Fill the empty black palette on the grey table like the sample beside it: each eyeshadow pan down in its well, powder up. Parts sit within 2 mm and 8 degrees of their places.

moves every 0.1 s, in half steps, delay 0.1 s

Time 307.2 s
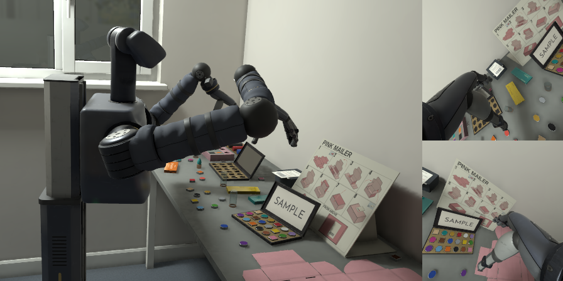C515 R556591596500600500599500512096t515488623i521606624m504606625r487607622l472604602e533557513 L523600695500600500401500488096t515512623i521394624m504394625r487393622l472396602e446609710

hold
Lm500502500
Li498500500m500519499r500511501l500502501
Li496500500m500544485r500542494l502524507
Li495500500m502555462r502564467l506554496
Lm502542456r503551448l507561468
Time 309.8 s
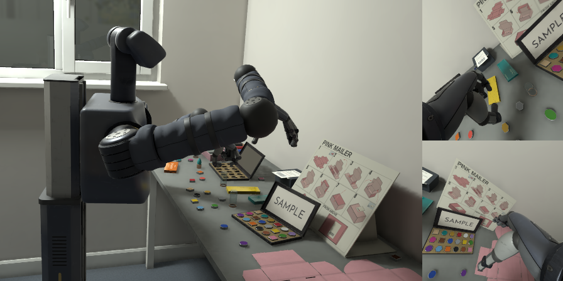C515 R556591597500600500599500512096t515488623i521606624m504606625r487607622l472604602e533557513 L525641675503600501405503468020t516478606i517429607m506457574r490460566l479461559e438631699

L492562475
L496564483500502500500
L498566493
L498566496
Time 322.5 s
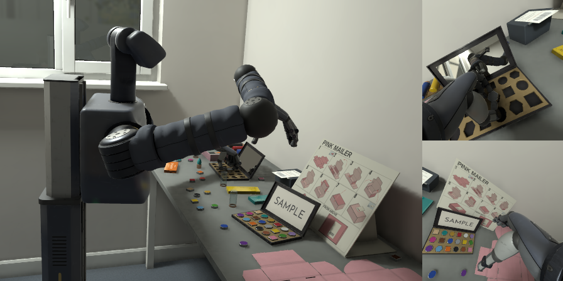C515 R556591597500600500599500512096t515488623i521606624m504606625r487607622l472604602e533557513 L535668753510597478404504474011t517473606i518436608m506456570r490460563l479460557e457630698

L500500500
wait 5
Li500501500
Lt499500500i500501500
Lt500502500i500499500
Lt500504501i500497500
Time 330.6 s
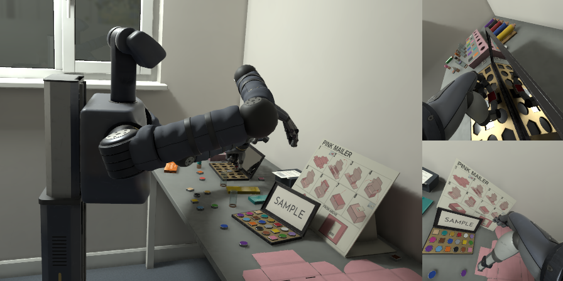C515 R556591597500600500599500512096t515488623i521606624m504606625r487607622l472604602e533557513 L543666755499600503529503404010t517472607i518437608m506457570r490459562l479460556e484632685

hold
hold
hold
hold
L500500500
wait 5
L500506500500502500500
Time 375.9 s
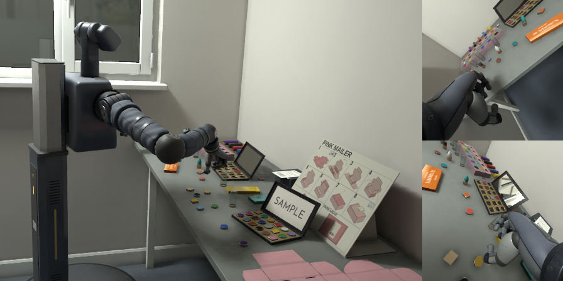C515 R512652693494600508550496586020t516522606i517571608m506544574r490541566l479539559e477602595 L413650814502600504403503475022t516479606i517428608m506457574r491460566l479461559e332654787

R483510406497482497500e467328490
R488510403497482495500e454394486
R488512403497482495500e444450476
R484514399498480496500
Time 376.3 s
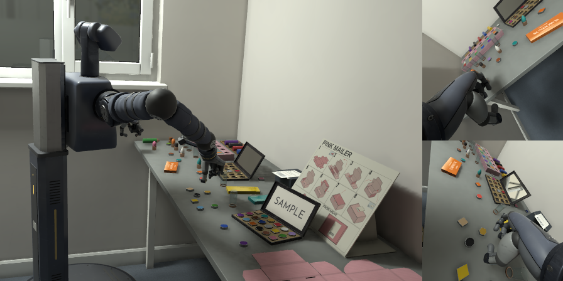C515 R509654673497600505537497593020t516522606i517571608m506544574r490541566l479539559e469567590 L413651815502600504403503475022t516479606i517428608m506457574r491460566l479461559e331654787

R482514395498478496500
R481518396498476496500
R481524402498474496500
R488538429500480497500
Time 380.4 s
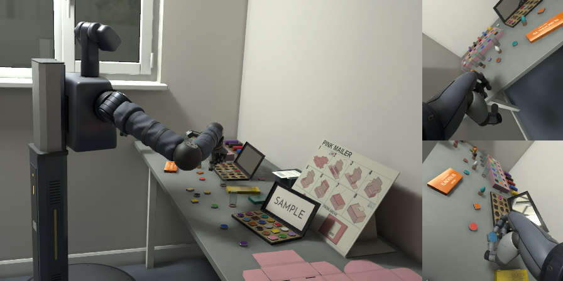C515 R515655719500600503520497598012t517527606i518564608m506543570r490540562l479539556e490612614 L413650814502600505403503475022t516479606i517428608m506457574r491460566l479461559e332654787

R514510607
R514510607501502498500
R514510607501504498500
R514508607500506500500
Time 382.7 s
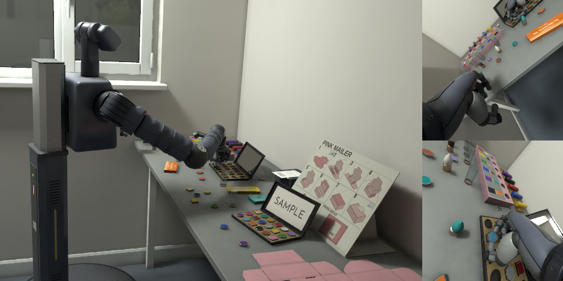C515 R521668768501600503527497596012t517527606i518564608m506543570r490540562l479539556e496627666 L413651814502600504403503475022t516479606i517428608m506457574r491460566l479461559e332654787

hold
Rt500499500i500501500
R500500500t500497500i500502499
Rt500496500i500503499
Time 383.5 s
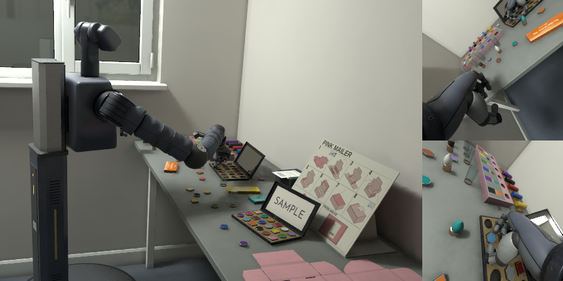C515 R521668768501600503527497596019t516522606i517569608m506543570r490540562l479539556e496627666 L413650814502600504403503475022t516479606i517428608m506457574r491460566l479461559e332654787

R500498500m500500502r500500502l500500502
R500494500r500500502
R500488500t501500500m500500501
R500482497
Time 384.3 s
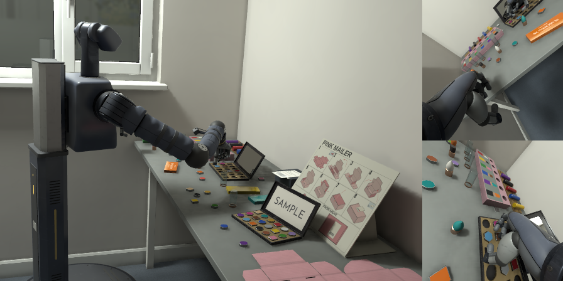C515 R520663765502600503526496597020t517522606i517571608m506543574r490540566l478539559e497625662 L413651815502600504403503475022t516479606i517428608m506457574r491460566l479461559e332654787

R476500403500486503500
R474496396499484502500
R472492394500482500500
R474488396500480500500
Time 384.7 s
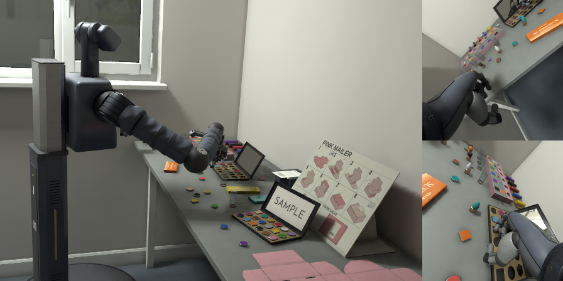C515 R515661745501600504516496599020t517522606i517571608m506543574r490540566l478539559e497624642 L413651814502600504403503475022t516479606i517428608m506457574r491460566l479461559e332654787

R474486396499480502500
R474488396499480502500
R477492395499480502500
R478496394500482503500
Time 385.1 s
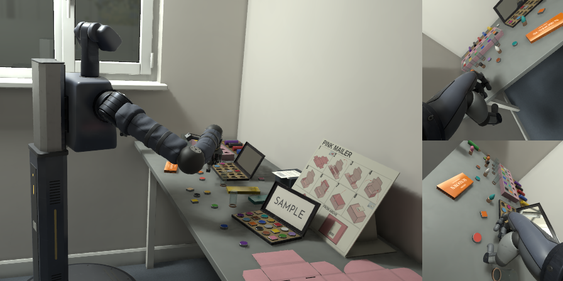C515 R509659723501600504502496600020t517522606i517571608m506543574r490540566l478539559e492617620 L413650814502600504403503475022t516479606i517428608m506457574r491460566l479461559e332654787

R478502394500482503500
R479506395500482500500
R482508395500482500500
R483506393499482502500
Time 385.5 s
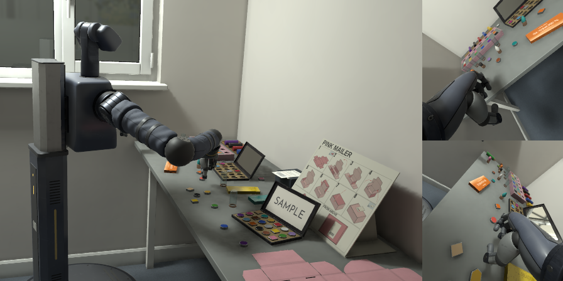C515 R504659700500600504489496599020t517522606i517571608m506543574r490540566l478539559e483604601 L413650814502600504403503475022t516479606i517428608m506457574r491460566l479461559e332654787

R483506393499480502500
R483504393499480502500
R486502393500480500500
R490502399500478500500
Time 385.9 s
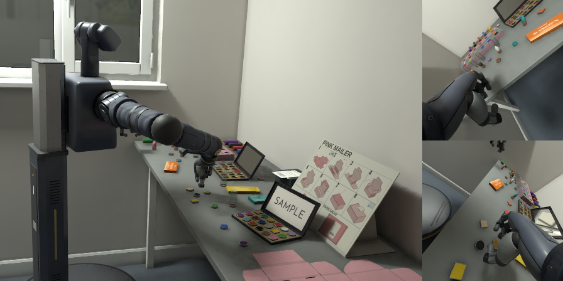C515 R500660677499600503475497597020t517522606i517571608m506543574r490540566l478539559e473583590 L413650814502600504403503475022t516479606i517428608m506457574r491460566l479461559e332654787

R491520424500482500500
R495536454499488502500
R498536477
R500524494
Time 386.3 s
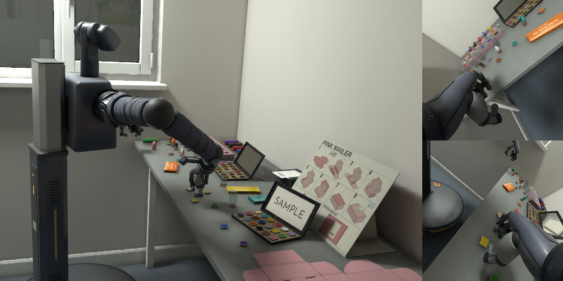C515 R498664661499600503464497593020t517522606i517571608m506543574r490540566l478539559e468574588 L413650814502600504403503475022t516479606i517428608m506457574r491460566l479461559e332654787

R499510502500500500500
R499502502
hold
hold
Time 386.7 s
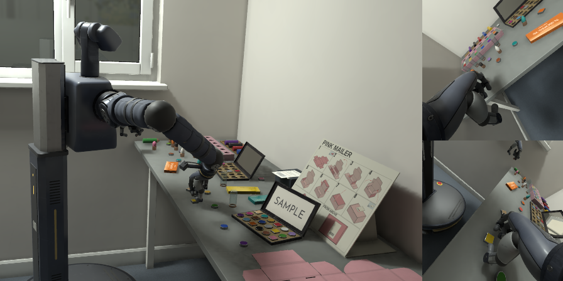C515 R498667660499600503463497593020t517522606i517571608m506543574r490540566l478539559e469575588 L413650814502600504403503475022t516479606i517428608m506457574r491460566l479461559e332654787

hold
R502514501t500505500i500495500
R502526501
R500522500i500495500
R500510500t500502500i500495500
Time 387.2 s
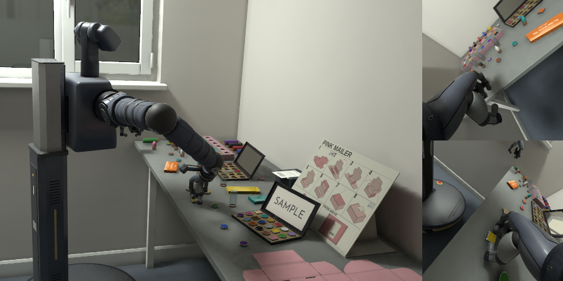C515 R498671660499600503463497593014t517526606i517567608m506543574r490540566l478539559e470577589 L413650814502600504403503475022t516479606i517428608m506457574r491460566l479461559e332654787

Rt500502500i500495500
Ri501495500
Rt500499499i500499499m500500499l501500500
Rm500500498r500500498l501500499
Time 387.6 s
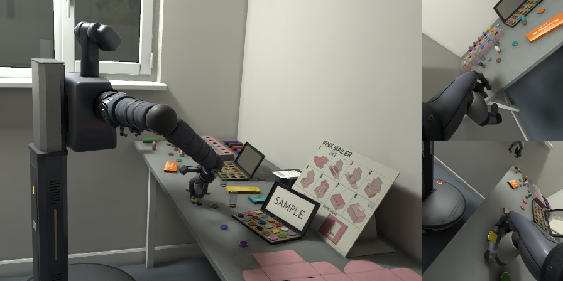C515 R498671660499600503463497593011t517527607i518563608m506543574r490540566l478539559e470578589 L413650814502600504403503475022t516479606i517428608m506457574r491460566l479461559e332654787

Rm500500497r500500497l501500498
Rt500502500i500498500
R500498500m500500498l500500498
R500488500
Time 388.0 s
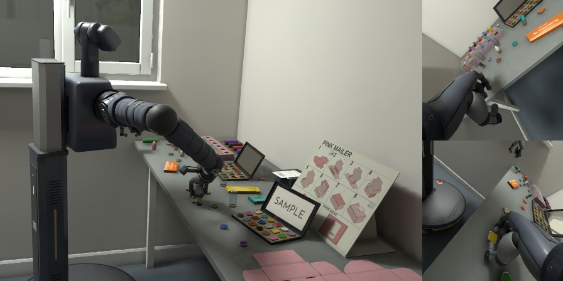C515 R498671660499600503463497593011t517527606i518563608m506543571r490540563l479539557e470578589 L413650814502600504403503475022t516479606i517428608m506457574r491460566l479461559e332654787

R502476501500502500500r500501499
R504460511500510500500
R509452523500518500500
R514462539500526500500
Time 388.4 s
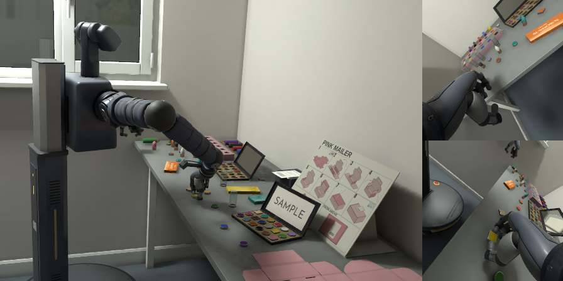C515 R499665662499600503468497595011t517528606i518563608m506543570r490541562l479539556e469575588 L413650814502600504403503475022t516479606i517428608m506457574r491460566l479461559e332654787

R518476553500534500500
R522484561500538500500
R526484565500538500500
R528480569500538500500
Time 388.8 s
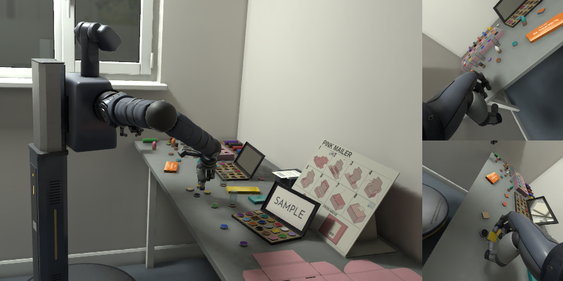C515 R503660673500600503492497600011t517528606i518563608m506543570r490541562l479539556e470575589 L413650814502600504403503475022t516479606i517428608m506457574r491460566l479461559e332654787

R531476574501540498500
R534474577503540500500
R537472577502540501500
R538474578500540500500e539590544
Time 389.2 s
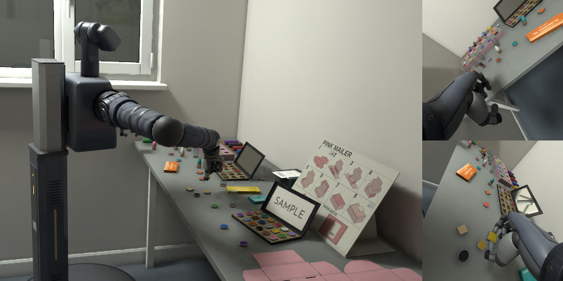C515 R510655689500600504520496598011t517528606i518563608m506543570r490541562l479539556e475587592 L413650814502600504403503475022t516479606i517428608m506457574r491460566l479461559e332654787

R540478579500542497500
R538482578500540497500
R534490574500540500500
R534494571500540500500
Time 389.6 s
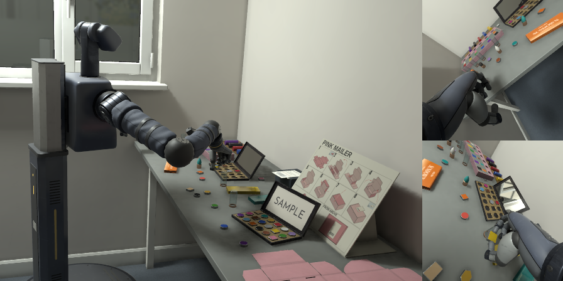C515 R519650705502600503547496588011t517528606i518563608m506543570r490541562l479539556e484607603 L413650814502600504403503475022t516479606i517428608m506457574r491460566l479461559e332654787

R532500570500540500500
R529504567498540499500
R529506564500538497500
R529510562501538498500
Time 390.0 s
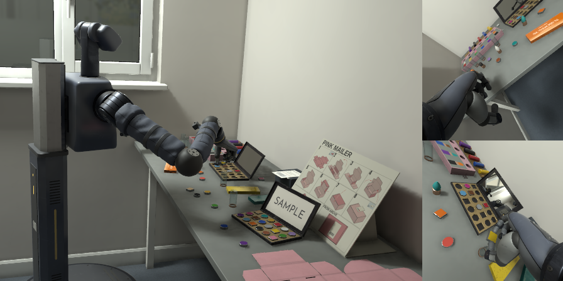C515 R526650720502600502571497570011t517528606i518563608m506543570r490541562l479539556e491620622 L413650814502600504403503475022t516479606i517428608m506457574r491460566l479461559e331654787

R529512562500538500500
R529516559498540499500t501501500i501497498
R528518556498540499500
R527526552501538498500
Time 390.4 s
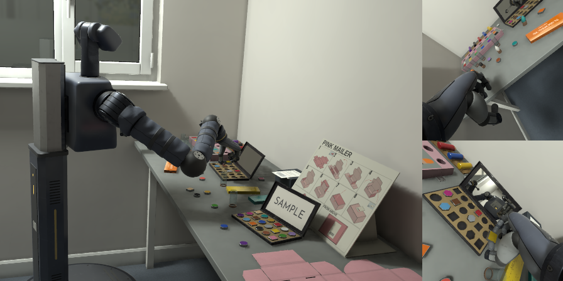C515 R532653733503600501588497547011t518528607i518563608m506543570r490541562l479539556e495627641 L413650814502600504403503475022t516479606i517428608m506457574r491460566l479461559e331654787

R526532549501536498500
R520546535498526499500
R511552520498516499500e491514529
R505544507e493510508
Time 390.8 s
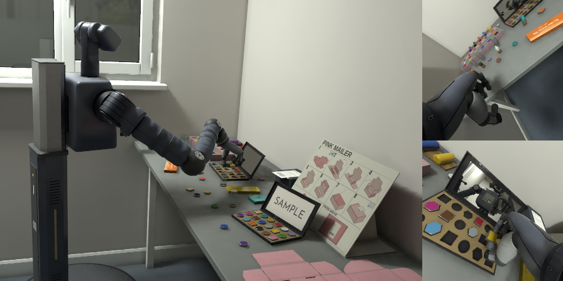C515 R537662742503600500597497526011t518528607i518563608m506543570r490541562l479539556e494631657 L413651815502600504403503475022t516479606i517428608m506457574r491460566l479461559e331654787

R502524501
R498512499
hold
hold
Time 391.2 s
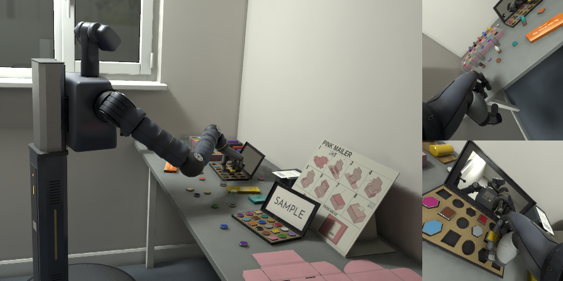C515 R537667742503600500597497524011t518528607i518563608m506543570r490541562l479539556e493633658 L413650814502600504403503475022t516479606i517428608m506457574r491460566l479461559e332654787

hold
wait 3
R501502498500498500500
R500506497500496500500
R500508497
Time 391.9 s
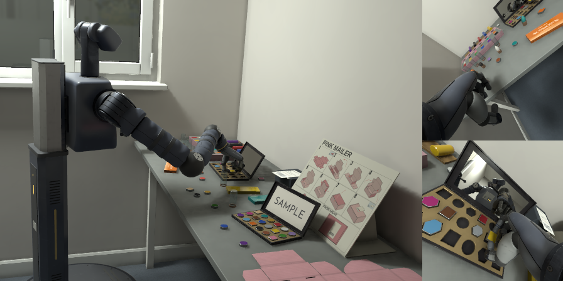C515 R538667742504600501597496525011t518528607i518563608m506543570r490541562l479539556e493633658 L413651814502600504403503475022t516479606i517428608m506457574r491460566l479461559e332654787

R498508499500498500500
hold
hold
hold
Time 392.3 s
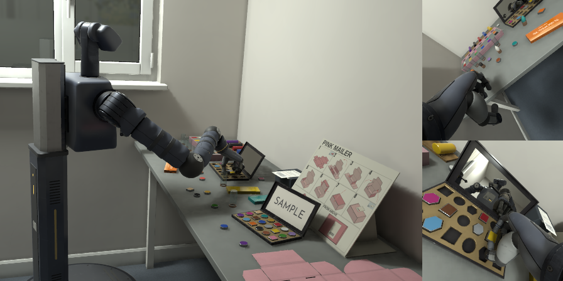C515 R538668742504600501596496526011t518528607i518563608m506543570r490541562l479539556e493633657 L413650814502600504403503475022t516479606i517428608m506457574r491460566l479461559e332654787

Ri500499500
Rt501500500i500499500
Rt500498500i500501500
Rt500497500i500503500
Rt499495501i500504500
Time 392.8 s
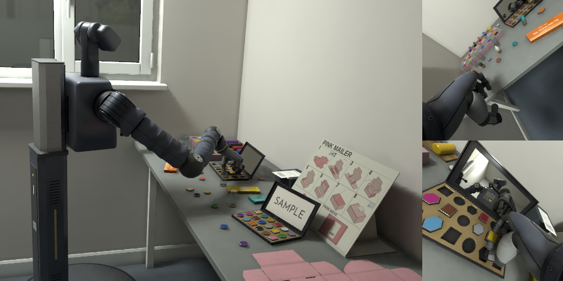C515 R538668742504600501596496526012t519527607i518564608m506543570r490541562l479539556e493633657 L413650814502600504403503475022t516479606i517428608m506457574r491460566l479461559e332654787

Rt499495500i499506500m500500501r500500501l500500501
Rt499498499m500500502r500500502l500500502
Rt499500499m500500503
Rm500500503r500500502l500500502
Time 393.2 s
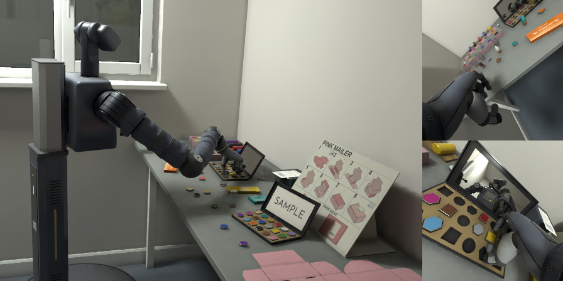C515 R538668742504600501596496526020t517522607i517570608m506543572r490541564l479539558e493633657 L413650814502600504403503475022t516479606i517428608m506457574r491460566l479461559e332654787

hold
R500498500r500499501
R500496500r500499501
R500492500
R500486500
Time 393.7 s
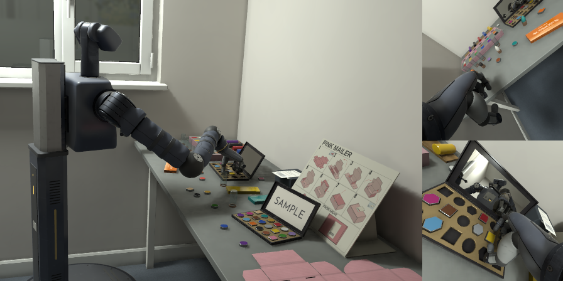C515 R537668742504600501596496526019t517523607i517571608m506543574r490540566l478539559e493633657 L413650814502600504403503475022t516479606i517428608m506457574r491460566l479461559e332654787

R500472497
R501456493500498500500
R501446477500494500500
R502442449500490500500
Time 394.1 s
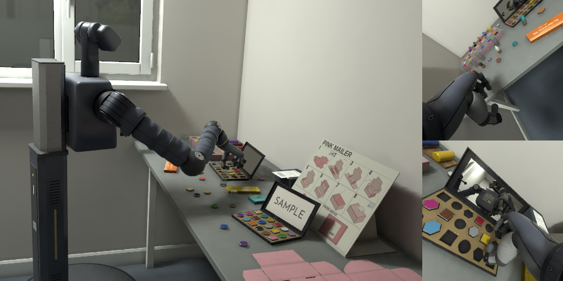C515 R538660741504600501596496527019t517523607i517571608m506543574r490540566l478539559e494631657 L413651815502600504403503475022t516479606i517428608m506457574r491460566l479461559e332654787

R503448423502486501500
R503464402502484501500e501470395
R503478392499482502500
R503484389499482502500
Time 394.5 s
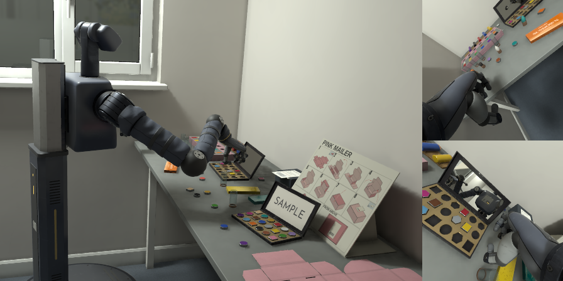C515 R538651723504600502593496537019t517523607i517571608m506543574r490540566l478539559e495626641 L413651814502600504403503475022t516479606i517428608m506457574r491460566l479461559e332654787

R502488388500484500500
R502492388500486500500
R500492387500488500500
R500494387500490500500
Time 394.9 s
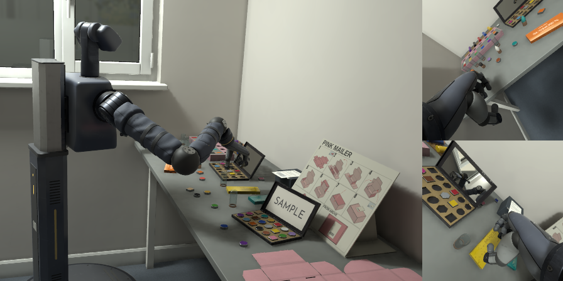C515 R538649699504600502588496548019t517523607i517571608m506543574r490540566l478539559e489617615 L413650814502600504403503475022t516479606i517428608m506457574r491460566l479461559e332654787

R500496387499492502500
R499496388499492502500
R499498388502492501500
R499500388502492501500e443348462
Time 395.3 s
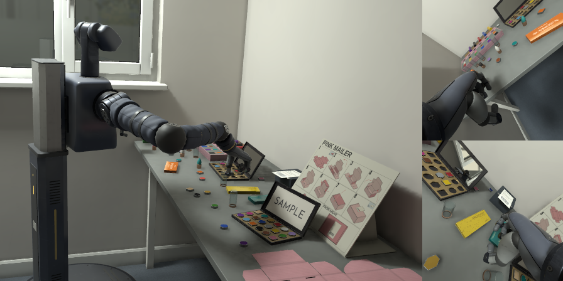C515 R537648675503600502584496554019t517523607i517571608m506543574r490540566l478539559e477593594 L413650814502600504403503475022t516479606i517428608m506457574r491460566l479461559e332654787

R497502387500494500500e448370484
R497504387500494500500
R496508391500494500500
R499506394500494500500
